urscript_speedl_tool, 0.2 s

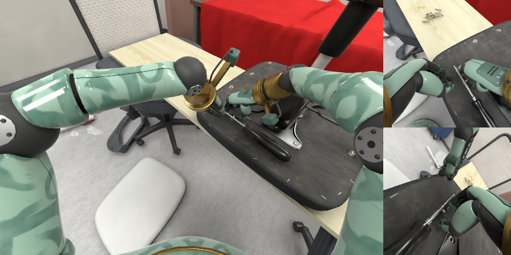R 130 359 333, 4 100 6, -78 0 63, 0, tips 15 31 90, 16 45 91, 6 37 55. L 81 301 293, 72 70 1, 48 -49 -73, 0, tips 16 -42 101, 18 -58 106, 3 -53 105. Camera 417, 0 78 63, 100 0 0

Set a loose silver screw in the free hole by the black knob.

speedl(in_tool([-0.013, 0.002, -0.004, 0.00, 0.00, 0.00]), a=5) # right
rq_move(254) # right
set_thumb([0.000, 0.000, 0.000]) # right
set_index([0.000, 0.000, 0.000]) # right
set_middle([0.000, 0.000, 0.000]) # right
speedl(in_tool([0.000, 0.000, 0.000, 0.00, 0.00, 0.00]), a=5) # left
rq_move(253) # left
set_thumb([0.000, 0.000, 0.000]) # left
set_index([0.000, 0.000, 0.000]) # left
set_middle([0.000, 0.000, 0.000]) # left
